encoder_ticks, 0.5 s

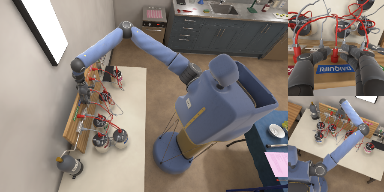R joints 115 47 -122 88 -71 23 56, 844 -404 422, 1 15 -99, 28 95 15, 28, tips 0 -26 177, 15 24 178, -15 24 178. Torso joints 814. Base. Camera 657 349 1460, -21 -53 -82, -95 29 6
3362,2586,654,3050,1240,2311,2688,28,0,-26,177,15,24,178,-15,24,178,814,0,0,2048

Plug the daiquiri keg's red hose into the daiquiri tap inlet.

3389,2624,659,3121,1245,2289,2720,47,0,-36,177,15,34,178,-15,34,178,814,0,0,2048
